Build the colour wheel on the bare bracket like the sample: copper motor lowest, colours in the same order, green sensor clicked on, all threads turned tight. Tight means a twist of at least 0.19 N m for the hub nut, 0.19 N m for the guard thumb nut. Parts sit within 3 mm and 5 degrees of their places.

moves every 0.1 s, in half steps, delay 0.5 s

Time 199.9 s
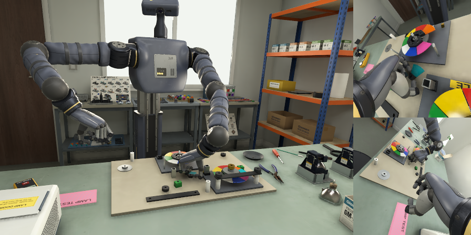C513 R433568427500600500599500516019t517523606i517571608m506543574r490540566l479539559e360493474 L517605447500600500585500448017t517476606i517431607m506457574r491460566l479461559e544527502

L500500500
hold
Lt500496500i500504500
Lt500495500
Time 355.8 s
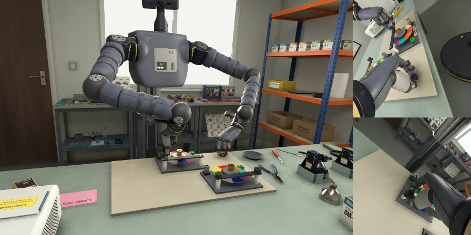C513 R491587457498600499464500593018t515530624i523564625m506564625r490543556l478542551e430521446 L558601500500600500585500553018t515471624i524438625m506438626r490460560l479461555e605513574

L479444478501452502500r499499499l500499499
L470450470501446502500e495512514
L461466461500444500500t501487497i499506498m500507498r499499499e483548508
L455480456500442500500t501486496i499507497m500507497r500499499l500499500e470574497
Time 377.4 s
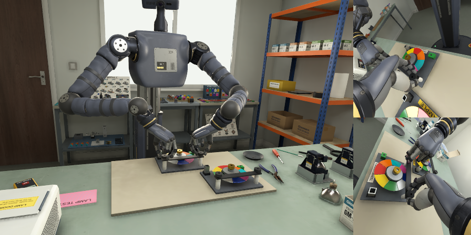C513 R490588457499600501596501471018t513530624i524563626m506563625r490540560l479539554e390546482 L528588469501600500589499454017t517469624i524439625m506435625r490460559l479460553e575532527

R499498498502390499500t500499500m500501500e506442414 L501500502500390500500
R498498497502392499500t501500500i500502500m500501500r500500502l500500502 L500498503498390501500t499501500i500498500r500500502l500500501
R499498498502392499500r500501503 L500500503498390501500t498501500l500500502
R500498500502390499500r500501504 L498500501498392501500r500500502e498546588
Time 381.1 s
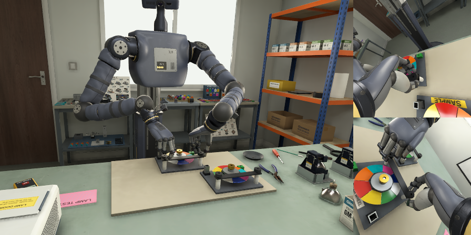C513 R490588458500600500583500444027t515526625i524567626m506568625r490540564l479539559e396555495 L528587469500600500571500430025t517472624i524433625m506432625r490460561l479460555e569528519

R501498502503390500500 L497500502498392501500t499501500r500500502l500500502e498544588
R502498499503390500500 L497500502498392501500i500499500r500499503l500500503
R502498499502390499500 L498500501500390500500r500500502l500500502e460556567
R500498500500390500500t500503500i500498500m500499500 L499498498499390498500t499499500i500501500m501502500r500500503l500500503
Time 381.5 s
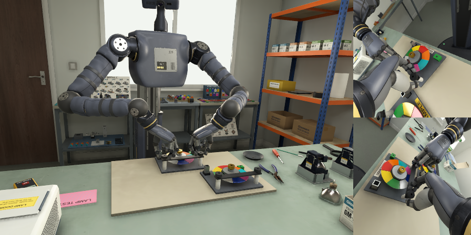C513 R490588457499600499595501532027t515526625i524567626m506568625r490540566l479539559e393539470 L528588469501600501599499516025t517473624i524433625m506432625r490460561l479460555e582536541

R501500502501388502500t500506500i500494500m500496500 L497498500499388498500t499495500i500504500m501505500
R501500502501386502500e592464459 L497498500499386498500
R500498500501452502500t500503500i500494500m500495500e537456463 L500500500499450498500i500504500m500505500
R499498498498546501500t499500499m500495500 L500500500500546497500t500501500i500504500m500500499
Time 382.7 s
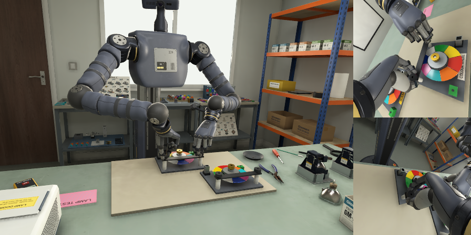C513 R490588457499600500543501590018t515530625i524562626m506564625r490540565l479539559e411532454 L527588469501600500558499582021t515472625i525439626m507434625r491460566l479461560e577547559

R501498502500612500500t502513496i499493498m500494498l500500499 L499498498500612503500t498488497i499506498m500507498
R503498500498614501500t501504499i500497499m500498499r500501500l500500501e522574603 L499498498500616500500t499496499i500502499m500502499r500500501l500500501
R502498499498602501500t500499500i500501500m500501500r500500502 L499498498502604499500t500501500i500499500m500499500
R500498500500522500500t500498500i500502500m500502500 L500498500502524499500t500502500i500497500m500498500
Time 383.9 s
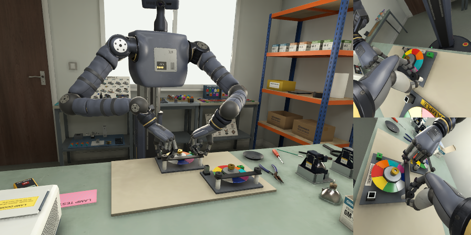C513 R490588457499600499600501502026t515526625i524567626m506568625r491540562l479539555e390541474 L528588469501600500599499485025t518473624i524434625m506432625r491460563l479460557e578535534

R501498502503388500500r500500502 L497500500499392498500e450556560
R500498500501388502500t500506500i500494500m501495500l500500502 L494500499497390500500t499495500i500504500m500505500r500500501l500501501
R500498500501384502500 L494500499499384498500
R501498502501410502500t500506500i500493500e573458461 L497498500499410498500m500505500
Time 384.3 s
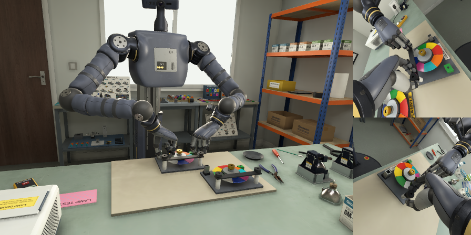C513 R490588457500600499575501566027t515525625i524568626m506567625r491540563l479539557e398536464 L528587469500600501585499553025t516473624i524433625m506433625r491460564l479461558e582540549

R500498500501498502500t500501500i500493500m500501500e501462472 L498500501500498500500t500501500i500504501m500500499
R499500498500580500500t499507498i499497499m500498499e436496505 L500502500502580499500t500501500i500504500
R500500500500612500500t501512496i498494497m499494497r500501498l500500498 L501502502502612499500i499505500m500500499
R500500500502614499500t503519494i498492496m499490496r500500497l501500497 L501500502500616500500t500493499i499502499m500503500e581434455
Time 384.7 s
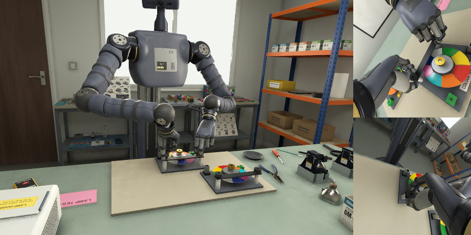C513 R490588457500600499501501600022t515528625i524565626m506565625r490540565l479539559e417534455 L527588469500600500519500598023t515472624i524434625m506434625r490460566l478461560e571552562

R500498500502612499500t503516495m499492497 L503500500500614500500t501486496i499504498m500506498r500499498l501499498
R500498500500610500500r500500497l501501497 L503500500501612502500t502481494i498508497m500510497r500500497
R501498502499610498500t502516495m500492497r500500497e419512552 L503500498501614502500t500483494l501499497e502462419
R502496503499612498500t502517495i498491497l500500498e438548584 L500498497500616503500i498509497r500500497
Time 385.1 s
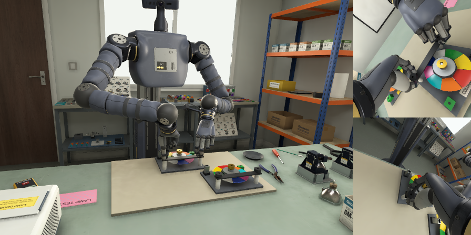C513 R490588457499600499525501597018t514530625i524562626m507564625r490540565l479539559e413530453 L527588469501600501540499591021t515472625i524438626m506435625r490460566l478461560e574550560

R501496502499612498500r499500497l500500498e463578612 L500498497500614503500t498485495r500500497l501500498
R501498502500610500500t503516495e486578612 L500498497501612502500l500500498
R501498502500612500500t502508498i499496499m500496499r500500499 L499498498500616500500t499493498i500504499m500504499r500500499l500500499
R503498500500616500500t500499500i501500500m500499500r501500502l500500501 L499498498500620500500t501500500i500499500m500499500r500500502l500500501
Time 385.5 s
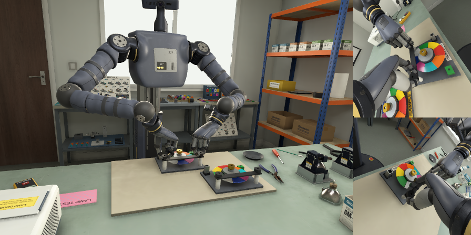C513 R490588457499600500583501556017t515531624i524562625m506563625r491540562l479540556e399531459 L528588469501600501591499542016t517468624i524438625m506436625r490460564l479460558e582541550

R500496500500590500500t500498500i500502500m500501500 L499498498501590502500t500502500i500498500m500498500r500500502e458462429
R500498500498544501500t500497500i500503500m500503500 L499498498503542500500t500502500i500497500m500497500
R500500500t501497500i499503500m500504500 L500498500t498503500i500497500m500497500
Rm500503500
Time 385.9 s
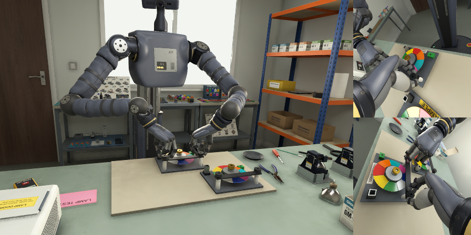C513 R490588458500600500594501467017t514530624i524562625m506563625r490540559l479540554e391548485 L528588469501600499587499451016t517469624i523438625m506436625r490460561l479460555e574532526

Rm500501500 L500498500500502500500
Ri500502500r499500502l500500502 Lt499501500i500498500r500500501l500500501
L500500500t498501500r500500502l500500502
R502502503
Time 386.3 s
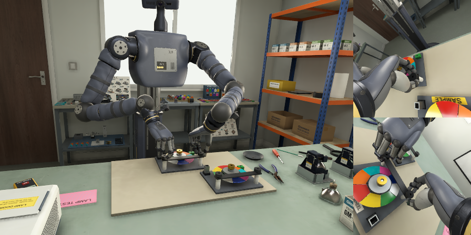C513 R490587457500600500573500431023t514527624i524565626m506566625r491540561l479540555e397556496 L528588469500600500561500420022t518472624i524435625m506433625r490460563l479460557e568527517

Rr500500502l500500502 Lr500500502
Rr500500502 Ll500501501
Rm500501500r500500502l500500502
Rr500500502
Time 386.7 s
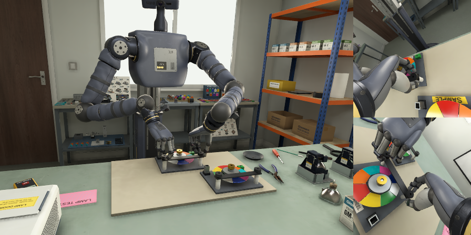C513 R490587457500600500573500432026t515526624i524567626m506567625r490540562l479540556e397556496 L528588469500600500560500420026t517473624i524433625m506432625r490460564l479460558e568527517

R500500500500488500500 L498500501500488500500
R500500500500444500500l501499501 L498500501500444500500
R500500500500404500500e453434406 L500500500500404500500
R499498498502390499500 L503500500500388500500
R499498498502390499500e495438406 L501500502500388500500
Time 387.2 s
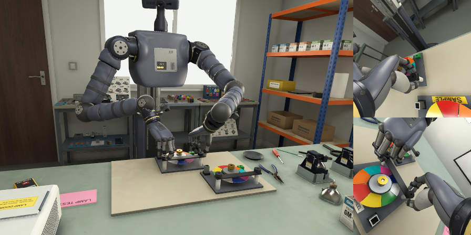C513 R490588458500600500573500432026t515526624i524568626m506567625r490540564l478540558e397556496 L528588469500600500560500420026t515474624i524432625m506432625r490460566l478461559e568527517

R499498498502390499500 L500500503498390501500
R500498500502390499500 L500498503498392501500
R499498498502390499500 L498498501498392501500e511536589
R502498499502390499500 L498500501498390501500e488546584
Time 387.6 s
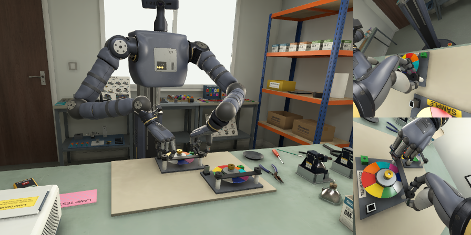C513 R490588458499600499593501464027t515526624i524568626m506568625r490540566l479539560e391549485 L528588469501600500585500448026t515474624i524432625m506432625r490460566l478461559e573531525

R502498499502390499500 L498500501499390498500
R503498500503390500500 L498498501499392498500e449556555
R500498500501388502500t500505500i500494500m500495500 L497498500499390498500t500495500i500505500m500505500
R500498500500384500500 L497500500499384498500
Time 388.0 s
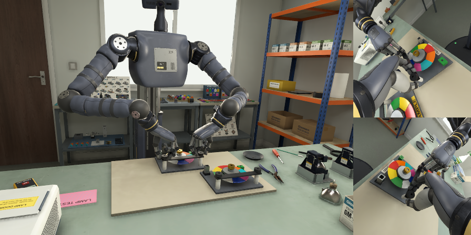C513 R490588458499600499585501552027t515526624i524568626m506568625r490540566l479539560e398538465 L528588469501600501593499537026t515474624i524432625m506432625r490460566l478461559e582540549

R502498499500418500500t500501500i499494500m500495500e563458461 L497498500499418498500i500505500m500505500
R500500500500510503500i499496500m500495500e494464475 L498500501499508498500t500501500i500506500m500501500
R498500501500586503500i499499500m500495500 L501502502500584497500i500506500m500501499
R500500500500610500500t500507499i499495499m500498499e408520531 L503502500500610500500t499500500i500501500m500502499
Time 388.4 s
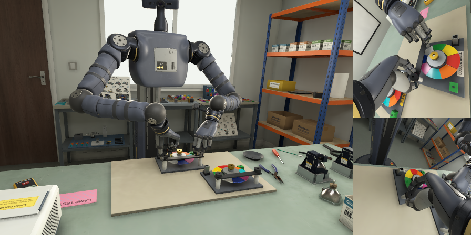C513 R490588457500600500520500598027t515526624i524568626m506568625r490540566l479539560e418535456 L528588469500600501537499593026t515474624i524432625m506432625r490460566l478461559e572552562

R500500500500612500500t502514497i499494498m500496498r500501498l500500498 L503502500501612502500t500492498i499503498m500504498e575436457
R499500498500612500500t503521494i499491497m500493496r500500497 L504500502501610502500t500485496i499505497m500506498r500499498l501499498
R498500501499612498500l501500497 L503500500500610500500t501480494i498509497m499508497r500500497
R498500501499612498500i499490497m500490496r500500497 L503498498500612500500t501482494l501499497
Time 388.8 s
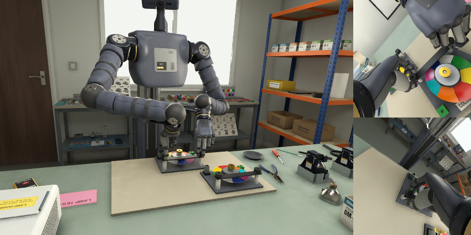C513 R490588457500600500485500599021t515527625i524563626m506563626r490540566l479539560e423530451 L527587469500600500503500600019t516471625i524438626m506435626r490460566l478461559e565556563

R502498503500614497500r500500497l501501497e434538576 L503498498501616502500t500483495r500500497
R501498502500614497500t504518495r500500497e459568603 L502498496500616503500r500500497l500500498
R498498501500612500500i498492497m499491496l500500498 L500498497500612503500t499485496
R500498503498614501500t502509498i499496499m499495498l500499500e506572602 L500498497500614500500t499493498i499505499m500504499r500500499
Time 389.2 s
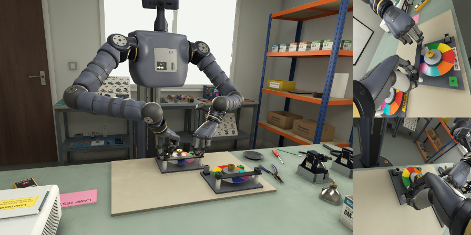C513 R490588457499600500569501572017t514529624i524561626m506563626r490540564l479539558e399533460 L528588469501600500580499559018t516470624i524438625m507436625r490460565l479461558e582540550

R501498502497618500500t500499500i500500499m500499500r500500501l500500501 L499498496500618500500t500500499i500499500m500499500r500500502l500500501
R498498501499560498500t501498500i500501500m500501500l500500502 L498498497501560502500t500501500i500498500m500498500r500500502
R498498501500464500500t501497500i500503500m500502500 L497498500501464502500t500502500i500497500m500497500
R499500498498404501500t500495500i500504500m500502499r500500501 L498500501500404500500t499502500i500497500m500497500
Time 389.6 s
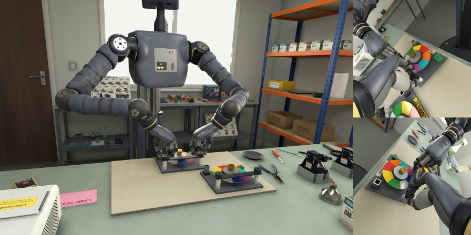C513 R490588458499600500600501497017t513530624i524560626m507563626r491540561l479540555e389543477 L528588469501600500598499480017t517469624i524438626m506436625r490460561l479460556e577533531

R498500497500392500500t500497500i500504500m500503499e484428405 L501500502500390500500i500498500
R498498497502392499500i500504500 L501500502500390500500
R499498498502392499500t501500500i500504500r500500502l500500501 L500498503500392500500t499501500i500498500r500500502l500500501
R499498498502390499500t501501500l500500502e557486443 L497500502498392501500l500500502
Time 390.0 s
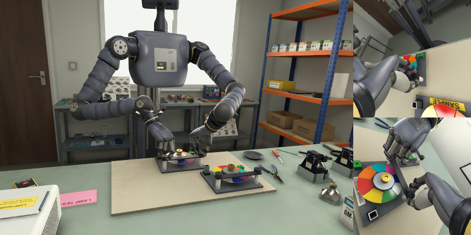C513 R490588458500600500582500443019t513528624i525561625m507565626r491540561l479539555e393552491 L528588469500600500571500429021t518471624i524436626m506435625r491460562l479460556e570529520

R499498498502390499500t502501500i499501500 L496500501498392501500t498501500m501500500e494548589
R502498499502390499500r499500502l500500502 L498500501500392500500r500500502
R502498499502390499500 L498500501500390500500l500500501e456556565
R501498502501390502500t500503500i500497500m500497500r500500502 L497498500499390498500t500498500i500505499m500502500l500501501
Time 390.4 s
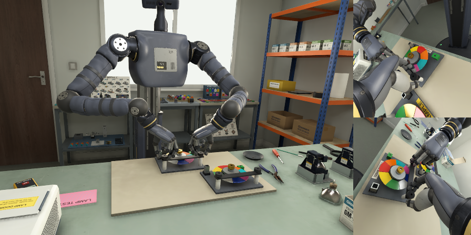C513 R490588458499600500599501515027t513525624i524566626m506568625r491540562l479539556e391539471 L528588469501600500600499498025t517473624i524434626m506433625r491460563l479460556e580536537

R500500500501386502500t500505500i500495500m500495500 L496500501499388498500t500496500i500507499m500505500
R502498499501388502500t500505500i500495500m500495500e590460460 L497500500499390498500
R500498500500462500500t500501500i500494500m500495500e531456465 L500500500499460498500t500496500i500505500m499500500
R500500500498556501500t500499500i500494500m500495500 L500502500500554497500t500498500i499500500m500502499
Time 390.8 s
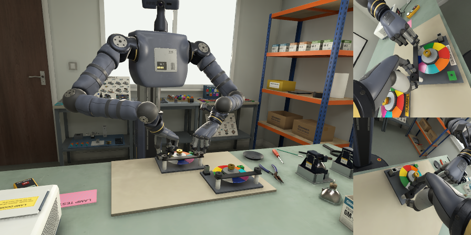C513 R490588457500600499557501582028t515525624i524568626m506568625r490540564l479539558e405536460 L528588469500600501571499571027t515474624i524432626m506433625r491460565l478460558e580544555

R498500501500604500500t500506499i500497499m500498499 L501502502502604499500t500492498i499503499m500505498r499499499l501500499
R500500500500616500500t502513496i499496498m499495497r500501498l500500498 L503502500502616499500t500486496i499506498m500508497r500500497l501500497e586434461
R500500497500616500500t503521494i499495497m499493496r500500497l501500497 L503502500500614500500t500484495i499508498m500509497
R500500500500612500500t503519494i498494497 L504500499501612502500t499484495i499508498m500509497r500500497
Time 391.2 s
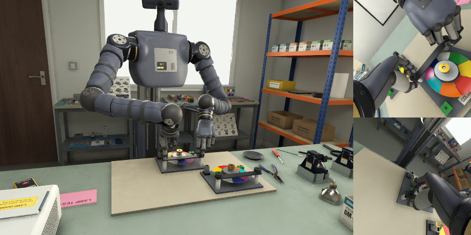C513 R490588457500600500478500598021t515528625i524564626m506564625r490540566l479539559e425531452 L527587469499600500496500600021t515472624i524437625m507435626r491460566l478461559e563557563

R500500503499610498500i498492498m500491497r500500497l501501497e416508548 L503500498501612502500r500500497l501499498
R502498503500612497500i498492498r500500497e429536572 L503500498501614502500t498484495l501499498e489468411
R502498503500612497500l500500498e453572605 L500500497501616502500r500500497l500499498
R501498502500612500500r499500497l500500498e476582615 L500500497500614500500
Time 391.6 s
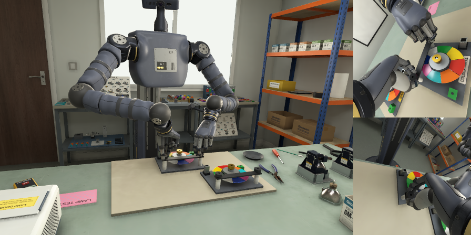C513 R490588457499600499546501589018t515529624i524562625m506563625r490540565l478539558e405531456 L527588469501600500561499579018t517470624i524438625m506436625r490460564l479461558e580545556

R501498502500612500500t502511497i499495499m500495498r500500499 L500500497500614500500t498489497i499505498m500506498l500500499
R501498502498616501500t501503500i500499500m500498500r500500501l500500501e526578613 L500500497501618502500t500497500i500501500m500501500r500500501l501500500
R500498500497606500500t501499500i500501500m500501500 L500500497501606502500t500501500i500499500m500499500l501500501e450458415
R498498501497564500500t502498500i500503500m500502500 L499498498501562502500t500502500i500498500m500497500
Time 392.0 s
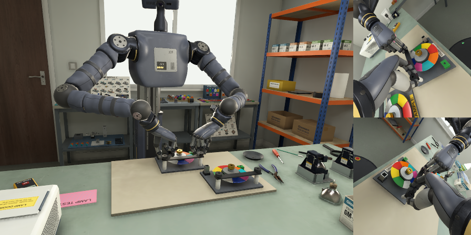C513 R490588458499600500593501536017t515530624i523561625m506563625r491540562l479540555e393534465 L528588469501600500598499520017t517470624i524439625m507436625r490460561l479460555e581538543

R497498500498522501500t502497500i500504500m500503499 L500500500502522499500t499503500i500497500m500496500
R499500498t501497500
Rt500498500 Li500496500m500499500r500500501
Ri500502500m500501500r500500501l500500501 Lt499501500r500500502l500500502
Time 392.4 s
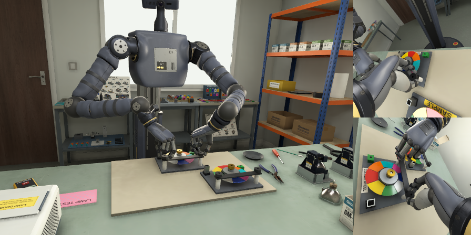C513 R490588458500600501589501455018t513530624i524562626m506564626r491540560l479540554e392550488 L528588469500600500580499440018t517470624i524438625m507436625r491460560l479460554e572531523

R500500500500498500500r500500502l500500502 Lt498501500i499498500r499499503l500501503
R501502502500464500500r500501503l500500503 L500500500500466500500r499499503
R501502502501416502500r500501503l501499502 L498500501500416500500r500500502l500501502
R499500498501390502500r500500502l500500502 L500500500500390500500r500500502l500500502
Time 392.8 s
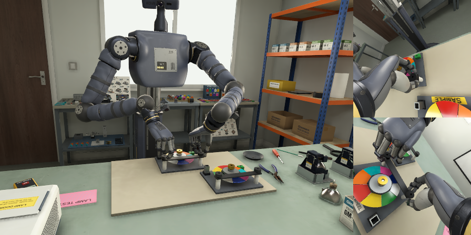C513 R490588458500600500573500432025t514526624i524566626m506567625r491540561l479540555e397556497 L528588469500600500560500420025t517473625i524435626m507431626r491460561l479460555e568527517

R498498497500388500500t501500500r499500502e484428398 L501500502498388501500e555530591
R499498498502392499500l500500501 L501500502498390501500l500500501
R500498500502392499500e537468433 L500498503498390501500r500500501
R499498498502390499500 L498498501498390501500e520532590
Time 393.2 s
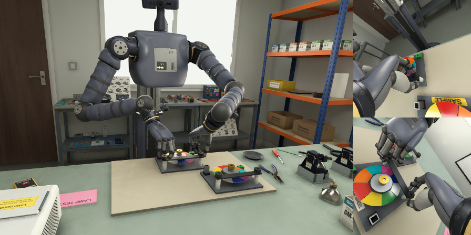C513 R490588458500600500585500447027t514526624i524567626m506568625r491540564l479540557e392550488 L528588469501600500574500433027t515474625i524432625m507432626r490460564l479461558e572530523

R500498500503390498500 L497498502498392501500e493548588
R500498500502390499500 L498500501500392500500
R501500502501390502500 L498500501500392500500e456556562
R503500500501388502500t500503500i500495500m500497500 L497500500499390498500t500496500i500504500m500504500
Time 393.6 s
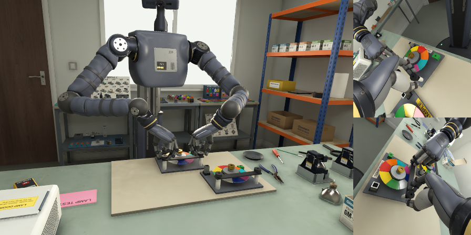C513 R490588458499600499599501516027t515526624i524568626m506568625r490540566l478539559e391540472 L528588469501600500600499499027t515474625i524432626m507432626r490460565l479461559e580535537

R502498499501386502500t500505500i500494500m500495500 L497500500499386498500t500494500i500505500m500506500
R500498500501388502500i500493500e587460460 L497498500499388498500i500506500
R500498500501424502500t500499500i500493500m500495500 L498498501499424498500t500495500i500506500m500501500
Ri500498499m500495500e521480485 Lt501495498i500502499m499504498
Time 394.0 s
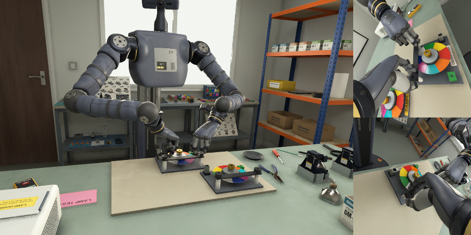C513 R490588457500600499547501588027t515526624i524568626m506568625r490540566l479539559e411536458 L528588469500600501562499579027t515474625i524432626m507432626r490460566l479461559e578547558

R500500500500494500500t500505499i499495498m500498499 L500500500500494497500t502487496i499505498m499508497r500500498l500500498
Rt500514497i498492497m500495498r500500498l500500498 L500500500t503484495i498507497m499510496r500500497l501500497
Rt501522493i498488496m500492495r500500497l501500497
Rt501516496i498490497m500493497 Li499508498r500500497l501499497
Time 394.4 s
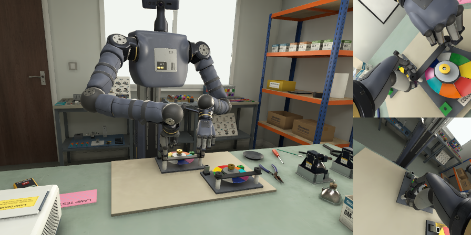C513 R490588458500600500476500597021t516528625i524563626m506564625r490540566l479539559e425532452 L527587469499600500494500600020t515471625i524436626m507434626r490460566l479461559e563557563

Rt501514496r500500497l501501497 Lt501485496r500500497
Rr500500497 Ll500500498
R499498498l500500498 Lr500500497l500500498
Rr500500497l500500498
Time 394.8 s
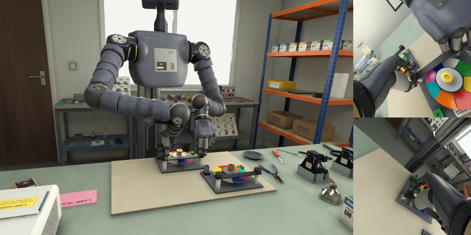C513 R490588457500600500463500593018t516529624i524562626m506562625r490540566l479539559e428530450 L527588469500600500480500598018t515469624i524437625m506436626r490460565l479461558e558559563

Lr500499497l500499498
Rt501516495i498489496r500501497l500501498
Rt502518494i498488496m500491496l500501498
Rt502520493i497487495r500501498 Li498508497r500499498l500499498
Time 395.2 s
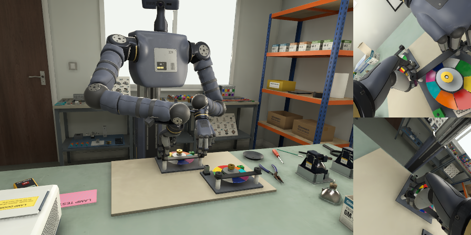C513 R490588457500600500463500593017t515530624i524562626m506562625r490540561l479540555e428530450 L527587469500600500480500598017t516469624i524438626m506436626r490460561l479460555e558559563

Rm500490496r500501498l500501499e499492496
R497498500500514500500l500501499e490484490 L500498500500514500500
R498498501500540500500t502517494i498488496m500491496r500501499 L500500500500540500500r499499499
R500498500500560500500t503520494i498487496r500502499 L500500500500560500500
R500498500500568500500 L500498500500568500500t500484495r499498499
R500498500500560500500t504518494i498489496 L501498502500560500500t500483494m501508497r500499500
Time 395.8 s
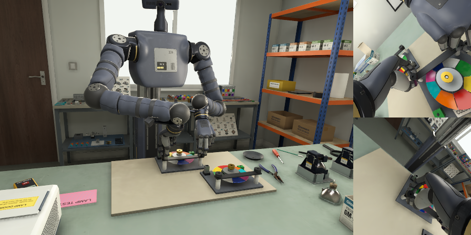C513 R490588457500600500463500593016t515530624i524562626m506562625r490541557l478541552e428529450 L527587469500600500480500598017t515469625i524438625m506436626r490459557l478459552e558559563

R500498500500542500500t506520494i497488496m499490496 L500498500498540501500t500481493i498509497m501509496
R500498500499528498500t506520493 L500498500500526503500t500480493i498510497m500510496
R500500500500490500500t507520493 L500500500500492500500
L500500500
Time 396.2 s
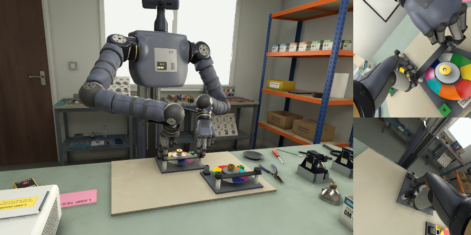C513 R490588457499600500495500600016t513530624i524561626m506562625r490543556l478542551e419529451 L527588469501600500513500599017t516469625i524438625m505436625r490458556l478459551e570553562

hold
hold
hold
R500498500499522498500 L503498500500520500500t502479493
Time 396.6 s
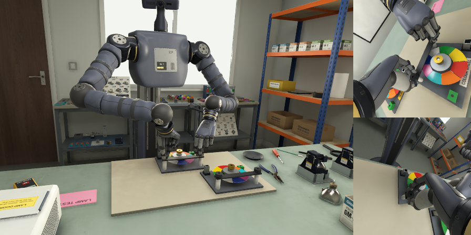C513 R490588457500600500522500598016t513530624i524561626m506562625r490543556l478542551e415530452 L527588469500600500539500592017t516469624i524438625m506436625r490457556l478459551e574550561

R499498498499544498500 L504498499501542502500
R499498498499552498500 L503498498501550502500
R500498500500548500500 L502498499500548500500
R500498500500530500500 L502498499500530500500
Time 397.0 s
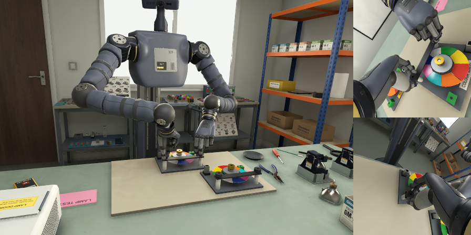C513 R490588457499600500514500599016t515530624i524561626m506562625r490543556l478542551e417530452 L527588469501600500532500595017t514469624i524438625m506436625r490457556l478459551e573551561

Rt508520493 L502498499500512500500
hold
hold
R502498499500524500500 L502498499500520500500t499480493
